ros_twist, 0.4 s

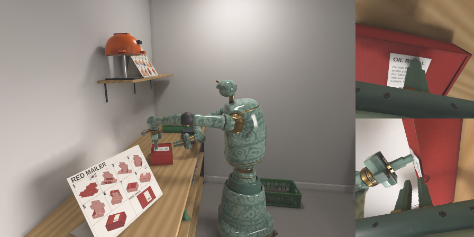R 530 128 102, 88 43 -17, -17 -5 -98, 13. L 666 168 90, 0 -17 -99, 26 -95 17, 0. Base. Camera 204 1635 668, 19 -96 -23, -98 -19 -3

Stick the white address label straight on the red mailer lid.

right_twist: {linear: {x: -0.006, y: -0.003, z: 0.002}, angular: {x: 0.00, y: 0.00, z: 0.00}}
right_gripper: {position: 0.013}
left_twist: {linear: {x: -0.071, y: -0.021, z: 0.028}, angular: {x: 0.00, y: 0.00, z: 0.00}}
left_gripper: {position: 0.000}
cmd_vel: {linear: {x: 0.000, y: 0.000}, angular: {z: 0.000}}
